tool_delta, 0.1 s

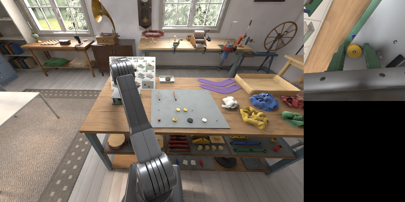R -208 592 844, 0 100 0, 61 0 -79, 35. Base. Head 3 41. Camera 679, 0 66 75, 100 0 0

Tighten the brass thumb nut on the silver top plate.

R500501499500500442500 B500500500 E499500
